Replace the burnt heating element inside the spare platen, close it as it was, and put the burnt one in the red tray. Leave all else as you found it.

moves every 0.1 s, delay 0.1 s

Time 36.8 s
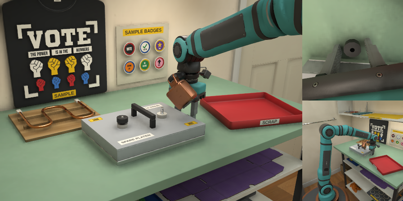C519 R528608505500600500579500438046

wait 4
R499498499
hold
hold
R499482499
R499466498500501500500
R494456493500506500500
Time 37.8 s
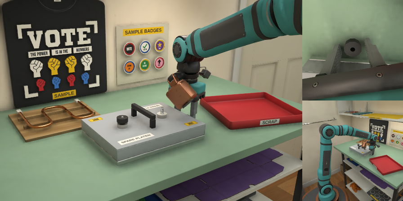C519 R528607505500600500579500438046

R489458487500512500497
R483467482500518500500
R480474479500521500500
R478479478500523500500
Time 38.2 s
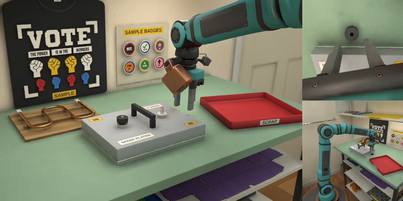C519 R525595502500600500570500429043

R478483476500524500500
R477485476500524500500
R477486476500524500500
R477486475500524500500
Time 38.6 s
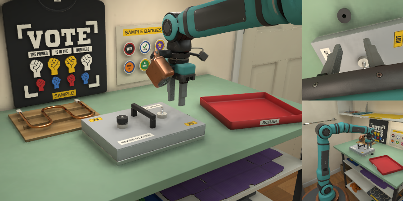C519 R518589495500600500551500414043

R477487475500524501500
R478492476500522501500
R480497479500518501500
R486501485
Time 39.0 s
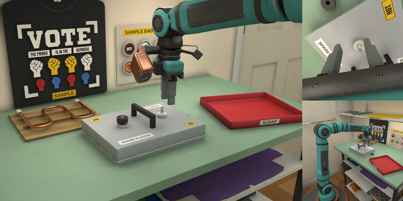C519 R511586488500600500528500404043

R492502492500506500500
hold
hold
R501499499
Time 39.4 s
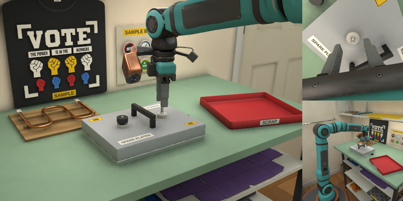C519 R508587485500600500520500402043

hold
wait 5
R501508499
R501517499
R501523499
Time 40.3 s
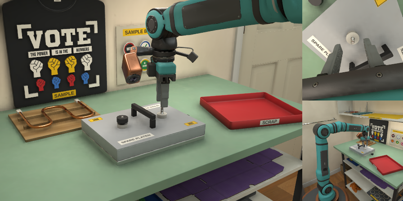C519 R508588485500600500520500402043

R501523499
R501518499
R501513499
R501508499
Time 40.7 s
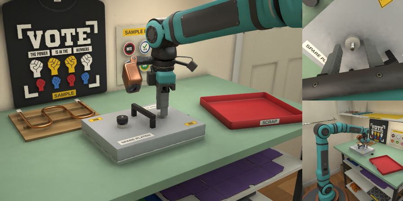C519 R508595485500600500520500402043

hold
hold
hold
R500499499500500500460
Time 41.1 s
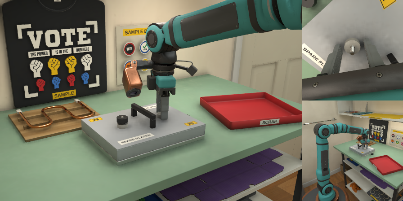C519 R508597485500600500520500402043

R500499499500500500460
R500499499500500500469
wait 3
R501490500
R501480500
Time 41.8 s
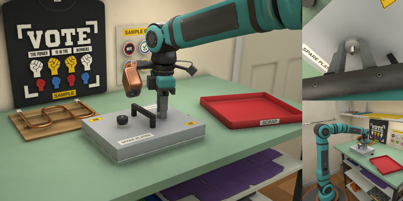C519 R508597485500600500520500402027

R501469499
R502465500500502500500
R512476503500508500500
R523490507500515500500
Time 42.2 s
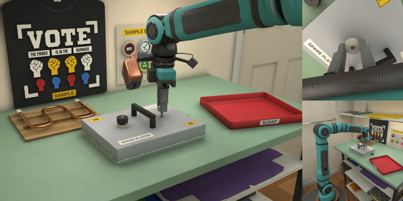C519 R508588485500600500520500402027

R532502510500521500500
R537508511500524500500
R538509512500525500500
R539510512500525500500
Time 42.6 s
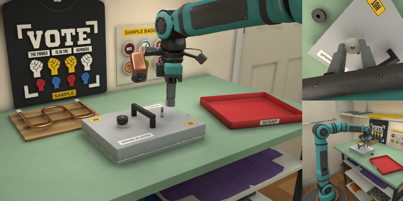C519 R517589488500600500499500400027

R538512511500525500500
R538513511500525500500
R536515511500525500500
R535519511500525500500
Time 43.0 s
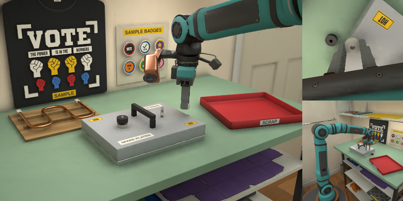C519 R529592492500600499472499404027

R532523510500524499500
R528528508501522499500
R521531506501516499500
R514531503
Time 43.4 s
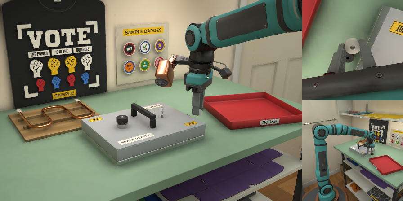C519 R538600495500600499449499414027

R508524501
R504516500
R502508499
R500503499500500500517
